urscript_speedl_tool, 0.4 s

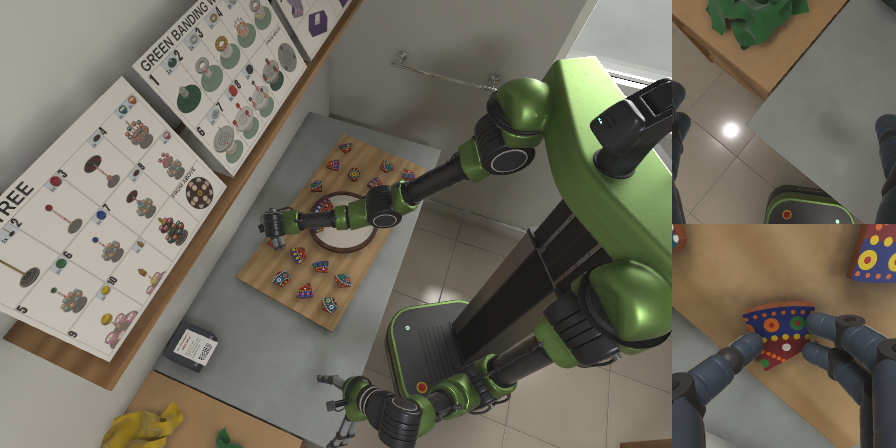R -217 1317 717, 0 100 -1, 45 -1 -89, 28, tips 0 -23 146, 12 23 147, -12 20 147. L -14 1042 113, -56 82 -13, -22 0 98, 126, tips 0 75 145, 12 -74 147, -12 -74 147. Base. Camera 1357, 0 86 51, 100 0 0

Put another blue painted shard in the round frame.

speedl(in_tool([-0.001, 0.000, -0.027, 0.00, 0.00, 0.00]), a=5) # right
rq_move(229) # right
set_thumb([0.000, 0.018, -0.007]) # right
set_index([0.000, -0.018, -0.004]) # right
set_middle([0.000, -0.010, -0.003]) # right
speedl(in_tool([0.000, 0.000, 0.000, 0.00, 0.00, 0.00]), a=5) # left
rq_move(0) # left
set_thumb([0.000, 0.000, 0.000]) # left
set_index([0.000, 0.000, 0.000]) # left
set_middle([0.000, 0.000, 0.000]) # left
set_base([0.000, 0.000, 0.000])
